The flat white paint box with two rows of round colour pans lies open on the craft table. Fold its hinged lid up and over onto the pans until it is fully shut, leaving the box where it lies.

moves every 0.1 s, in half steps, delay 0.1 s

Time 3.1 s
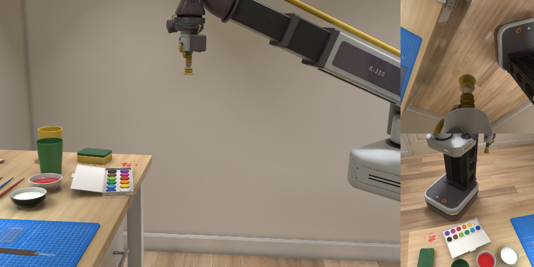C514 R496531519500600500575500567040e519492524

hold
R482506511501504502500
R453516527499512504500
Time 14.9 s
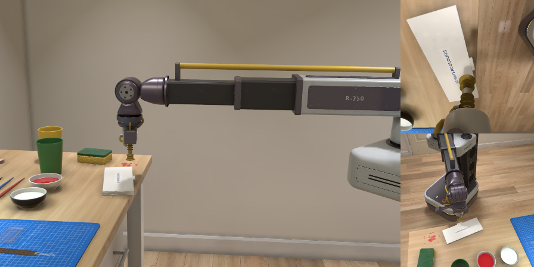C514 R457593563500600500599500517040e482545562

R531430506
R518462504
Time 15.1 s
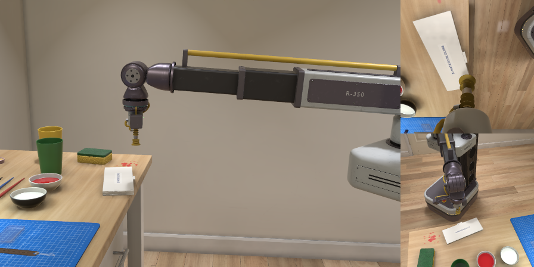C514 R461584564500600500599500517040e486537562

R506486500
hold
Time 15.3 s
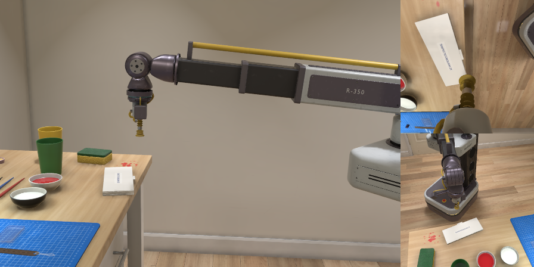C514 R463579564500600500599500517040e488533563

R500500500
hold
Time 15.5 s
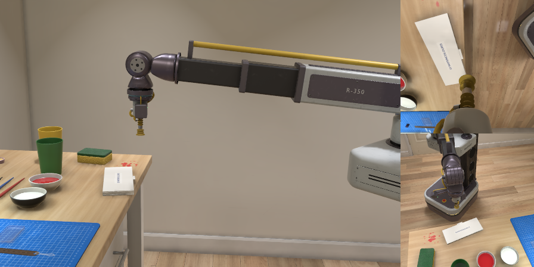C514 R463579564500600500599500517040e488532563

hold
hold
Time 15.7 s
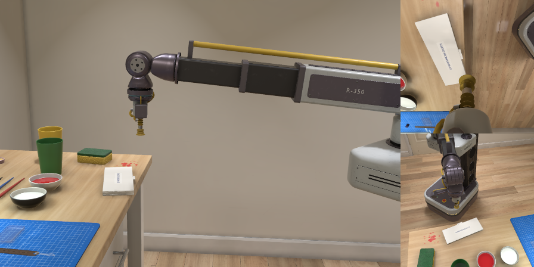C514 R463579564500600500599500517040e488532563

hold
hold
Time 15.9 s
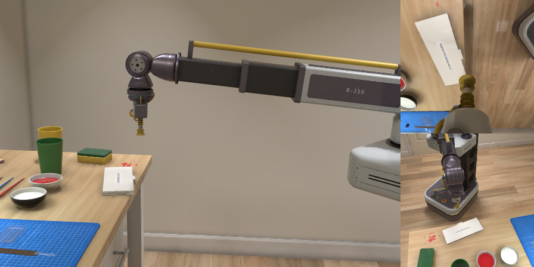C514 R463579564500600500599500517040e488532563

hold
hold
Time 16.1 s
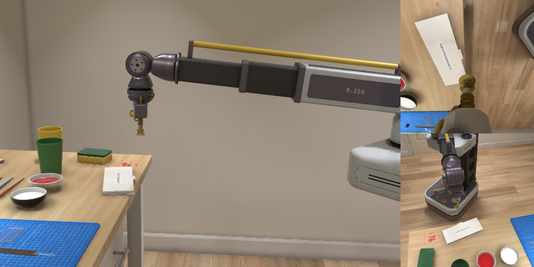C514 R463579564500600500599500517040e488532563

done
